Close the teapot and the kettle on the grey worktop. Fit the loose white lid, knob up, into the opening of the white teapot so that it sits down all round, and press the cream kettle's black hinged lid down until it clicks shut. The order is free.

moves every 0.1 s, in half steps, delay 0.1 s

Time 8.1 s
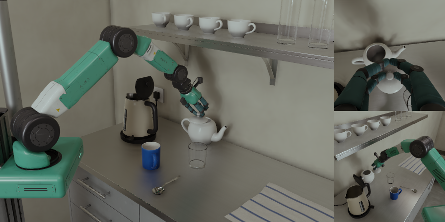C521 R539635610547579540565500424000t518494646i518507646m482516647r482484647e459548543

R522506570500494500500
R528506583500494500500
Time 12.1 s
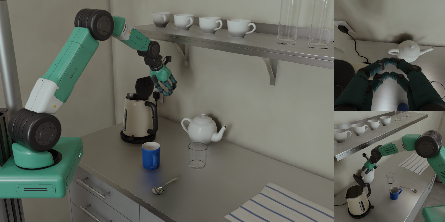C521 R501615627533583544580500440000t518494648i518507648m482508647r482494647e440534544

R444450500496492504500i500494497
R460466501t500505498i500493497m500496498r500504498
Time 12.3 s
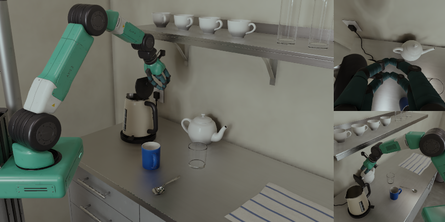C521 R494609627531584544582500443000t518494647i518507648m482508646r482494647e435530542

R480482500r500504498
R494494501500498500500m500495499
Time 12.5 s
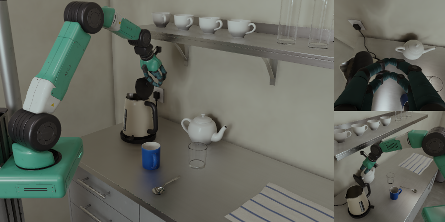C521 R491606627530585544583500444000t518494647i518507648m482508646r482495647e433528540

Rr500504498
Rm500495498
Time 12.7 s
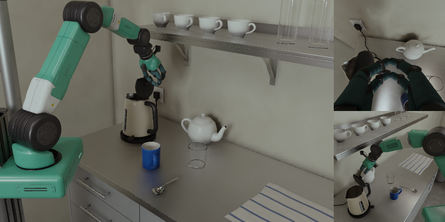C521 R490605627529585544583500445000t518494647i518507648m482507646r482495646e432528540

Rt500504498i500494497m500496498
Rr500504498
hold
Rt500504498i500493497m500496498r500505498
R496500504
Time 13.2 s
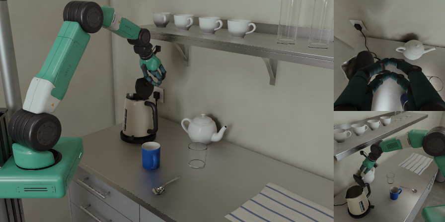C521 R490605627529585544583500445000t518495647i518507647m482507646r482494646e432528540

R484502516500496500500i500494497
R469504528498492500500t500503498
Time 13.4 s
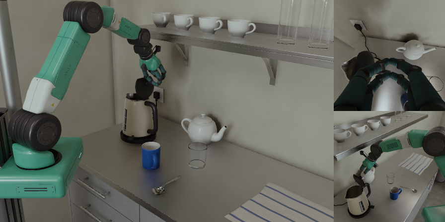C521 R490605628529585544583500445000t518494647i518507647m482507646r482494646e432528540

R458506537498490500500r500504498
R455506543498490500500
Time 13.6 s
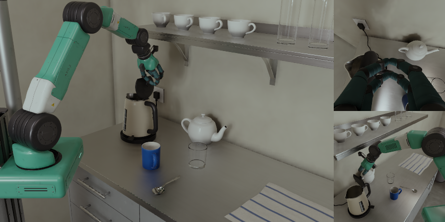C521 R486606631528585545585500447000t518494647i518506647m482507646r482494646e431528541

R451504548498490502500
R451506548498488502500
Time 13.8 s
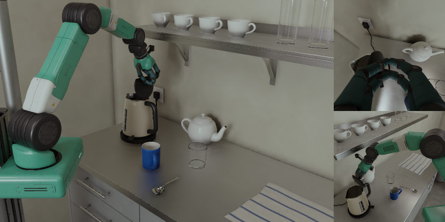C521 R482606635526585545587500450000t518494647i518506647m482507646r482494646e430529544

R451510550496488502500t500503498
R451518550496488502500
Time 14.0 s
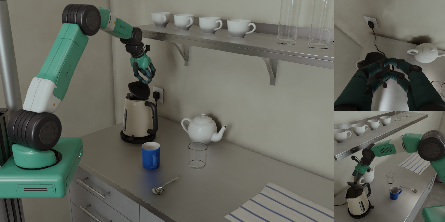C521 R477607640524586545589500454000t518494647i518506647m482507646r482494646e429531546

R455526547496490502500i500495497
R457534543496490502500i500496498
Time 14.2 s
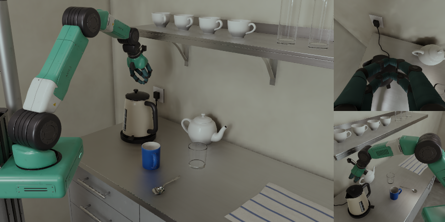C521 R472609645521587545590500457000t518494646i518506647m482507646r482494646e428533550

R464534536496492502500
R471534529496492502500
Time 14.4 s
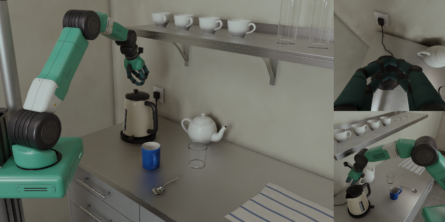C521 R468612649519588544592500460000t518494646i518506646m482507646r482494646e427536554

R484532518
R491530509t500503498
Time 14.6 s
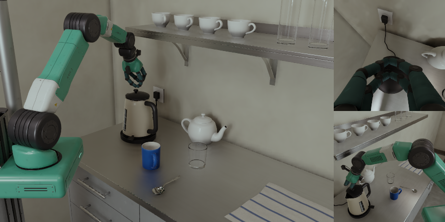C521 R465616652518588543593500462000t518494646i518506646m482507646r482494646e427538557

R496528500m500497498
R500528498t500502499r500503499
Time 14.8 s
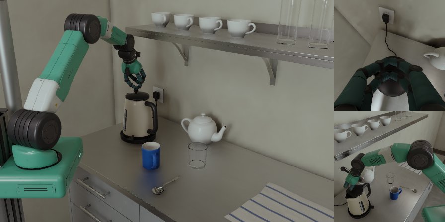C521 R465617652518588544593500463000t518494646i518506646m482507646r482495646e427539558

R500530498
hold
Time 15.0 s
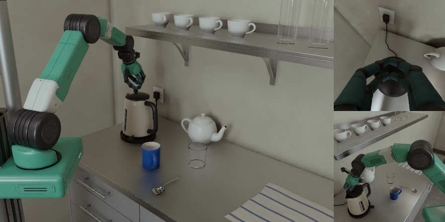C521 R464618652518588544593500463000t518493646i518506646m482508645r482495645e427540558

R502524498
hold
Rr500502499
R502510498m500497500
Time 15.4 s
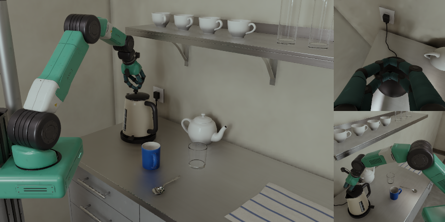C521 R464618652518588544593500463000t518493646i518506646m482508645r482495645e427540558

R502490496r500502500
R496468484t500499500i500500499m500501501r500498501
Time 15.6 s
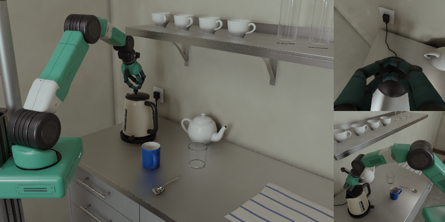C521 R465618652518588544593500463000t518493646i518506646m482507645r482495645e427540558

R488444463498500500500t500485501i500515501m500514502r500485502
R477442436t500472500i500529501m500526501r500473501
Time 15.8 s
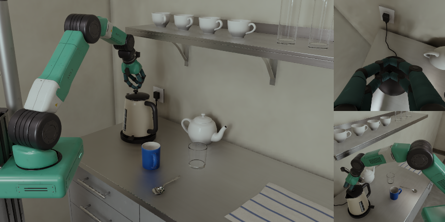C521 R464616652517589543593500463000t518493646i518506646m482508646r482494646e426539557

R466454415496500502500t500471500i500530501m500528501r500471501
R463468408494500503500t500482500m500519500r500480500
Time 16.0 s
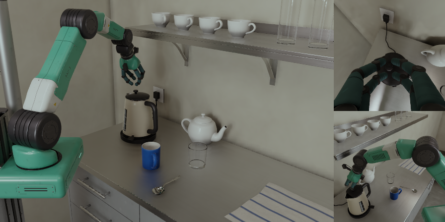C521 R462610646517589543593500463021t518480647i518517647m482518647r482483647e424533552

R464472410494500503500i500509499
R469478425t500499499
